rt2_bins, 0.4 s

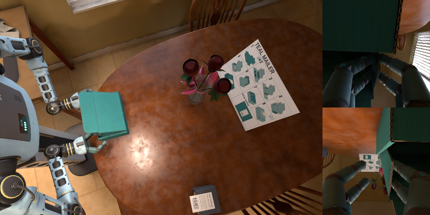R 268 -120 879, 92 -1 -39, 0 100 -2, 43, tips 19 -26 131, 19 33 132, -19 32 132, -19 -22 131. L 306 130 862, 98 3 -17, -4 100 -7, 0, tips 18 9 129, 19 -6 129, -19 -10 130, -19 5 129. Base. Camera 505 -310 1825, 11 24 -96, 93 -37 1

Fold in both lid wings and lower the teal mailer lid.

0 165 96 124 109 210 192 0 128 109 129 128 160 120 128 161 120 128 109 128 128 127 128 128 128 128 255 128 128 128 128 129 128 128 128 128 128 129 129 128 128 128
